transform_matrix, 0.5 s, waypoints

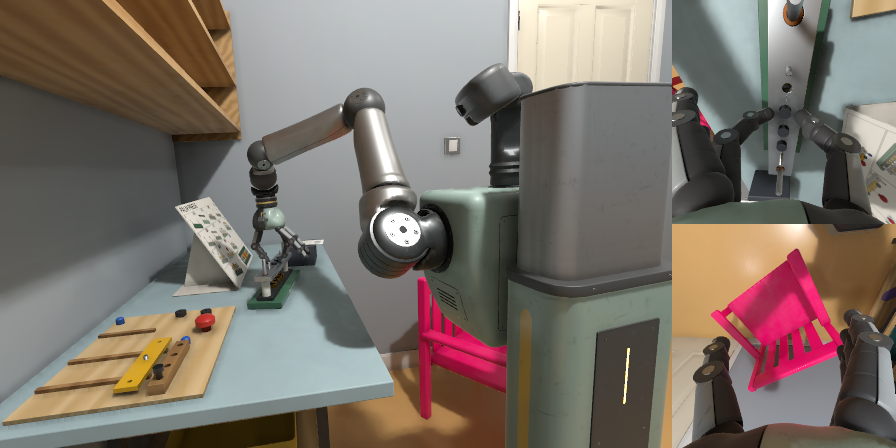R 485 -430 134, 0 0 -100, 0 100 0, 126, tips 0 -75 145, 23 74 147, 0 74 147, -23 74 147. L 466 425 103, -2 -4 -100, 34 94 -4, 23, tips 0 22 145, 23 -95 135, 0 -19 147, -23 -95 135. Base. Camera -491 492 338, 95 -26 -15, -27 -96 -6
right matrix: -1.000 0.000 -0.002 0.485 0.000 1.000 0.002 -0.430 0.002 0.002 -1.000 0.134; gripper: 0.126; thumb: 0.000 -0.075 0.145; index: 0.023 0.074 0.147; middle: 0.000 0.074 0.147; ring: -0.023 0.074 0.147
left matrix: -0.939 0.342 -0.024 0.466 0.343 0.939 -0.037 0.425 0.009 -0.043 -0.999 0.103; gripper: 0.023; thumb: 0.000 0.022 0.145; index: 0.023 -0.095 0.135; middle: 0.000 -0.019 0.147; ring: -0.023 -0.095 0.135
base: 0.000 0.000 0.000

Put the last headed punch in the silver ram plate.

right matrix: -1.000 0.000 -0.001 0.485 0.000 1.000 0.001 -0.430 0.001 0.001 -1.000 0.134
left matrix: -0.942 0.334 -0.024 0.413 0.334 0.942 -0.037 0.456 0.011 -0.043 -0.999 0.146; gripper: 0.024; index: 0.023 -0.101 0.130; middle: 0.000 -0.020 0.147; ring: -0.023 -0.103 0.129
